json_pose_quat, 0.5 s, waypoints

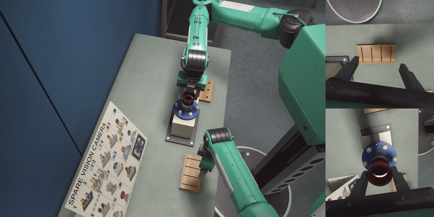R 452 -218 248, 0 0 -100, -91 42 0, 51. L 452 62 177, 1 0 -100, 60 80 0, 90. Base. Camera 724 383 1115, -14 -54 -83, -98 21 3
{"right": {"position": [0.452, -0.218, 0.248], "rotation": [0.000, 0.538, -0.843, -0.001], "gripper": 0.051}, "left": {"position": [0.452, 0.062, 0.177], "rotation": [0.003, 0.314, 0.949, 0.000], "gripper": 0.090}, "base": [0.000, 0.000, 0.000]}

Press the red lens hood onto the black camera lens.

{"right": {"position": [0.453, -0.219, 0.230], "gripper": 0.041}, "left": {"position": [0.452, 0.061, 0.177]}}
